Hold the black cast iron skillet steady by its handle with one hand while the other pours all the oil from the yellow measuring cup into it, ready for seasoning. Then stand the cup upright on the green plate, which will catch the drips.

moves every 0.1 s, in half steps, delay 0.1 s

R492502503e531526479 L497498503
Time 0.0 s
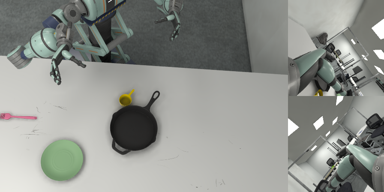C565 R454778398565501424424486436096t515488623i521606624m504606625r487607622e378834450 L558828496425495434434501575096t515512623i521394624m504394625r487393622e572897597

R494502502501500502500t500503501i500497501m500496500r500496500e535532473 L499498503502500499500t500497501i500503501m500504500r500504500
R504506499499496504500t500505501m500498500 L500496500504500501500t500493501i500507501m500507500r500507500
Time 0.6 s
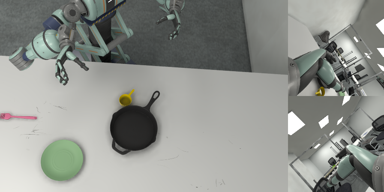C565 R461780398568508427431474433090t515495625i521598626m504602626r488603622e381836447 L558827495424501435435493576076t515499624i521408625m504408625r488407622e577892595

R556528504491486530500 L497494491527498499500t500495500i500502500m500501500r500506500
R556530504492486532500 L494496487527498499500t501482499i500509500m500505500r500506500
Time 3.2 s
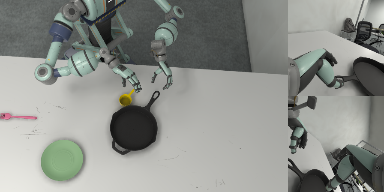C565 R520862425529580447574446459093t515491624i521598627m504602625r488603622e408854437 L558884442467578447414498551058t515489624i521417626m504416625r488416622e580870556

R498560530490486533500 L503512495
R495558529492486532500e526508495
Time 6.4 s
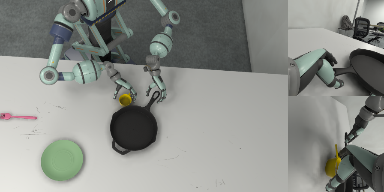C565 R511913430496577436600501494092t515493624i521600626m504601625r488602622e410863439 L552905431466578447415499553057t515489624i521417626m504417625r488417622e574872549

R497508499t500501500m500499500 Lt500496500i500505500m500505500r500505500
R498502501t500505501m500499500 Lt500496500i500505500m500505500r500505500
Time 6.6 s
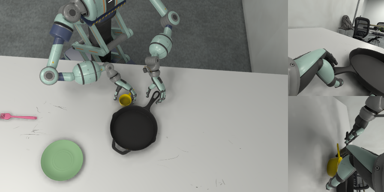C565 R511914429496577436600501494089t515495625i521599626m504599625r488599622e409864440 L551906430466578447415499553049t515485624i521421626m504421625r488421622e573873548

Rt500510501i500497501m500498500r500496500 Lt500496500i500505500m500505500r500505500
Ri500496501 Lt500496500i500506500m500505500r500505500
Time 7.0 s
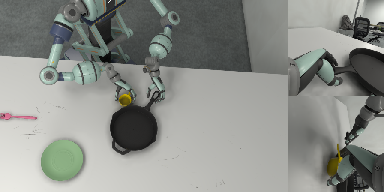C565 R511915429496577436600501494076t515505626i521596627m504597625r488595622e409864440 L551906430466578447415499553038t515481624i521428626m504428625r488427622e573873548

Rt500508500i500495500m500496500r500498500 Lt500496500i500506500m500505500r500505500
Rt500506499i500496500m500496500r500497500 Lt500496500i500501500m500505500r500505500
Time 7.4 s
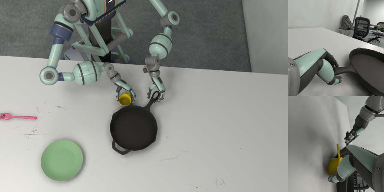C565 R511915429496577436600501494066t515511625i521591627m504592625r488593622e409864440 L552906430466578447415499553029t515476624i521431626m504433626r488433622e573873548

Ri500499499m500493500r500492500 Lt500495500r500505500
Ri500492500m500490500r500490500 Lt500495500r500505500
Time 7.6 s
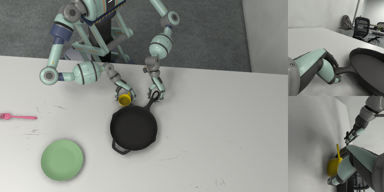C565 R511915429496577436600501494071t515504625i521593626m504589625r488589622e409864440 L551906430466578447415499553026t515473624i521431626m504432626r488436622e573873548

Rt500499500i500490500m500495500r500495500 Lt500495500r500505500
Rt500499500i500490500m500495500r500495500 Lt500500499i500502500m500501500r500502500
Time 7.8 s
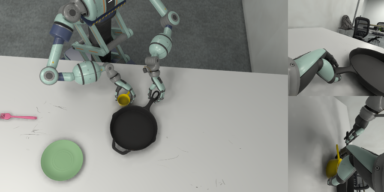C565 R511915429496577436600501494066t515504625i521587626m504584625r488584622e409864440 L551906430466578447415499553025t515471625i521430626m504432626r488440622e573873548

Rt500501500i500502500m500499500r500498500 Lt500495499i500505499m500503499r500499500
Rt500507500i500501500m500498500 Lt501490497i500508498m500505498
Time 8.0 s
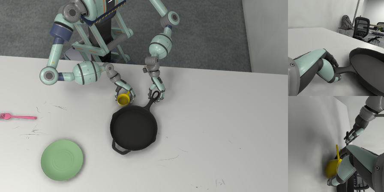C565 R511915429496577436600501494065t515503625i521583626m504583625r488582622e409864440 L551906430466578447415499553024t515471624i521431626m504432626r488440622e573873548

Rt500514500i500499500m500497499 Lt501486496i500509498m500506498
Rt500515500i500495500r500498500
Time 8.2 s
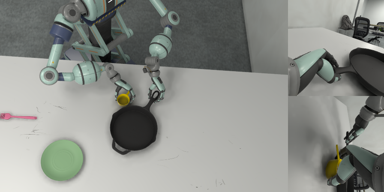C565 R511915429496577436600501494063t515506625i521585626m504583625r488583622e409864440 L551907430466578447415499553022t515470624i521433625m504433625r488439622e573873548

Rt500514499i500494499m500493499
Rt500514499i500494499m500491499r500496500
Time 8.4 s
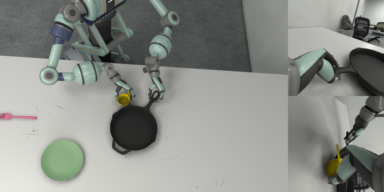C565 R511915429496577436600501494061t516507625i521583626m504584625r487584622e409864440 L551907430466578447415499553022t515470624i521432626m504434625r488439622e573873548

Rt499513499m500490499
Rt499514499i500496500m500491499
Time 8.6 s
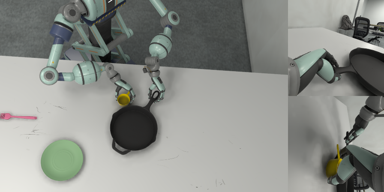C565 R511915429496577436600501494060t516507625i521582625m504583625r487583622e409864440 L551907430466578447415499553022t515470624i521432626m504434625r488439622e573873548

hold
R499494503r501496499
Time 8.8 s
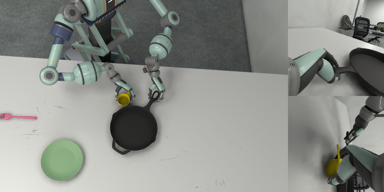C565 R511915429496577436600501494060t516507624i521581625m504583625r487583622e409864440 L551907430466578447415499553022t515470624i521432626m504434625r488439622e573873548

R499488503
R497478503
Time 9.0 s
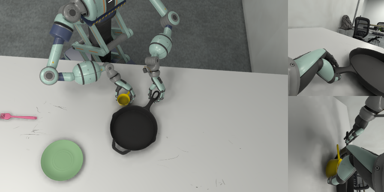C565 R511914429496577436600501494060t516507624i521581625m504582625r487582621e409864439 L551907430466578447415499553022t515470624i521432626m504434625r488439622e573873548

R496468506
R496458508
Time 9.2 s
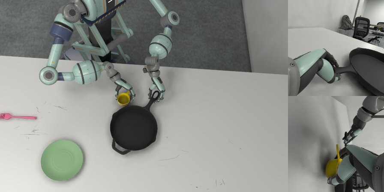C565 R511910430496577436600501494060t516507624i521581625m504582625r488582621e409862439 L551907430466578447415499553022t515470624i521432626m504434625r488439622e573873548

R496448508
R497436505t497515499m501493499
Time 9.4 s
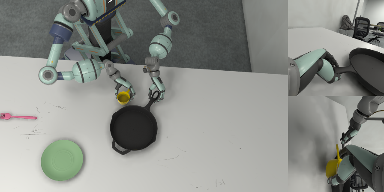C565 R511905430496577436600501494060t516507624i521581625m504582625r488582621e409860438 L551907430466578447415499553022t515470624i521432626m504434625r488439622e573873548

R503432497
R516444471
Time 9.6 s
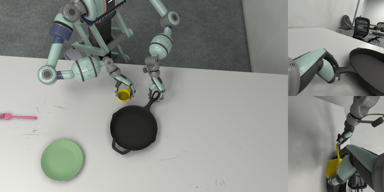C565 R511897430496577436600501494060t516507624i521581625m504582625r488582621e409857437 L551906430466578447415499553022t515470624i521432626m504434625r488439622e573873548

R530462445
R538482430e539490489
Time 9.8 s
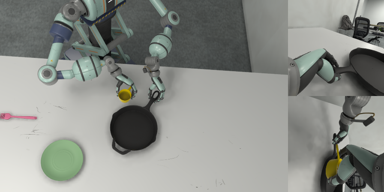C565 R514893424496577436600501494060t515506624i521581625m504582625r488582621e411856436 L551906430466578447415499553022t515470624i521432626m504434625r488439622e573873548

R541494427e543494490
R538502432
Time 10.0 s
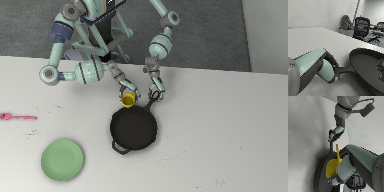C565 R518893418496577436600501494060t515506624i521581625m504582625r488582621e413855436 L551906430466578447415499553022t515470624i521432626m504434625r488439622e573873548

R533506436
R528506446
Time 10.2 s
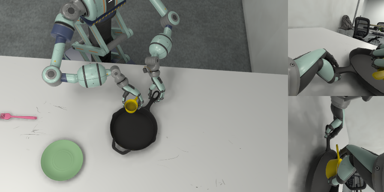C565 R522893410495577436600501494060t515506624i521581625m504582625r488582621e416854435 L551907430466578447415499553021t515469624i521432626m504434625r488439622e573873548

R525508456
R519508464
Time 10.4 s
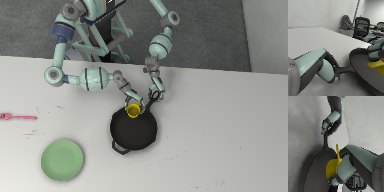C565 R526895403495577436600501494060t515506624i521581625m504582625r488582621e421855435 L551906430466578447415499553022t515469624i521432626m504434625r488439622e573873548

R514506474
R507502483
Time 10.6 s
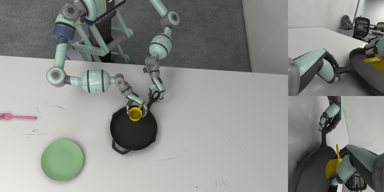C565 R528896399496577436600501494060t515506624i521581625m504582625r488582621e422856434 L551907430466578447415499553021t515469624i521432626m504434625r488439622e573873548

R504500492
R501500497
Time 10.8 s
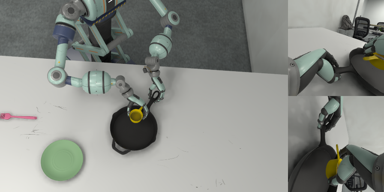C565 R529896398496577436600501494060t515506624i521581625m504582625r488582621e423856434 L551906430466578447415499553021t515469624i521432626m504434625r488439622e573873548

hold
hold
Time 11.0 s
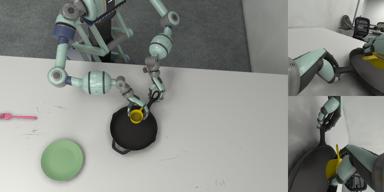C565 R529896398496577436600501494060t515506624i521581625m504582625r488582621e423856434 L551907430466578447415499553021t515470624i521432626m504434625r488439622e573873548

hold
hold
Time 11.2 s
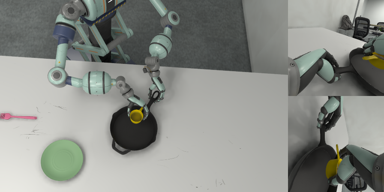C565 R529896398496577436600501494060t515506624i521581625m504582625r488582621e423856434 L551906430466578447415499553021t515469624i521432626m504434625r488439622e573873548

hold
hold
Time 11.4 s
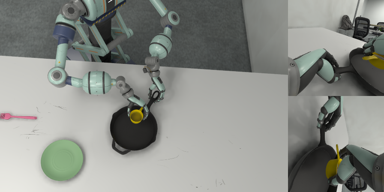C565 R529896398496577436600501494060t515506624i521581625m504582625r488582621e423856434 L551906430466578447415499553021t515469624i521432626m504434625r488439622e573873548

Li499509498
hold
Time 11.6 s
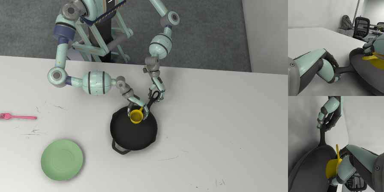C565 R529896398496577436600501494060t515506624i521581625m504582625r488582621e423856434 L551906430466578447415499553021t515469624i521432626m504434625r488439622e573873548

R499496503
R499496503501500497500
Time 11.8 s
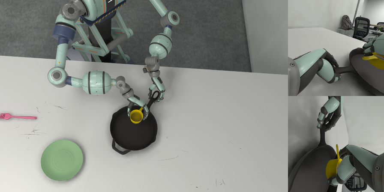C565 R529896398496577436600501494060t515506624i521581625m504582625r488582621e423856434 L551906430466578447415499553022t515470624i521432626m504434625r488439622e573873548

R499494503505502496500
R499492503511504494500
